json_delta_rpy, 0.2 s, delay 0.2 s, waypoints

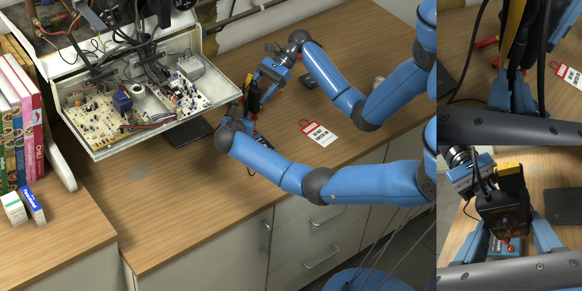R 540 -346 976, 51 70 -50, 81 -59 -1, 62. L 560 -287 928, -10 -88 -46, -99 11 0, 11. Camera 377 1169 2312, 13 -69 -72, -98 -19 1

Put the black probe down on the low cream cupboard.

{"right": {"position": {"x": 20.7, "y": -0.7, "z": 13.9}, "rotation": {"roll": -9.0, "pitch": -3.0, "yaw": 8.3}, "grip": 0.55}, "left": {"position": {"x": 22.2, "y": 49.8, "z": 6.6}, "rotation": {"roll": 5.5, "pitch": -3.3, "yaw": -1.4}, "grip": 0.00}}
